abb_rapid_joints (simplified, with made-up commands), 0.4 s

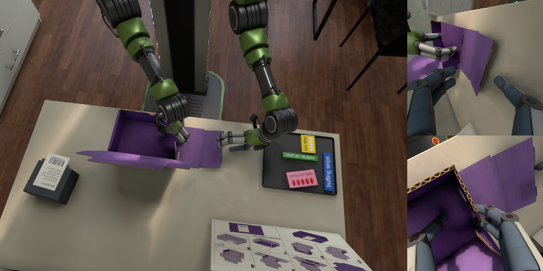R joints -36 21 60 -11 -99 -31, 487 81 37, 12 29 -95, 36 88 32, 45, tips 0 -58 146, 12 7 146, -12 2 142. L joints 24 9 72 14 -85 -107, 491 251 54, 12 -81 -57, -9 57 -82, 69, tips 0 44 146, 12 -42 147, -12 -42 146. Torso joints 757. Base. Camera 879 193 1034, -39 -3 -92, -12 99 2
T_ROB_R: MoveAbsJ [-36.3,21.1,59.8,-11.2,-99.3,-31.4], v10, fine, tool0;
T_ROB_R: g_MoveTo 45.4;
T_ROB_R: Set_thumb [0.0,-58.3,145.5];
T_ROB_R: Set_index [11.5,6.6,145.5];
T_ROB_R: Set_middle [-11.5,1.7,142.3];
T_ROB_L: MoveAbsJ [23.6,8.6,71.9,14.4,-84.8,-106.5], v10, fine, tool0;
T_ROB_L: g_MoveTo 69.0;
T_ROB_L: Set_thumb [0.0,43.7,145.9];
T_ROB_L: Set_index [11.5,-42.5,146.5];
T_ROB_L: Set_middle [-11.5,-42.4,146.5];
Set_torso [757.2];
Set_base [0.0,0.0,0.0];

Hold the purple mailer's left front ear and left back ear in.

T_ROB_R: MoveAbsJ [-35.9,20.2,59.9,-10.3,-97.1,-31.5], v20, fine, tool0;
T_ROB_R: g_MoveTo 57.7;
T_ROB_R: Set_thumb [0.0,-59.4,145.9];
T_ROB_R: Set_index [11.5,7.1,147.4];
T_ROB_R: Set_middle [-11.5,28.4,150.5];
T_ROB_L: MoveAbsJ [23.5,8.7,71.8,14.4,-84.8,-106.5], v10, fine, tool0;
T_ROB_L: g_MoveTo 69.5;
T_ROB_L: Set_thumb [0.0,43.2,145.8];
T_ROB_L: Set_index [11.5,-43.3,146.5];
T_ROB_L: Set_middle [-11.5,-42.7,146.5];
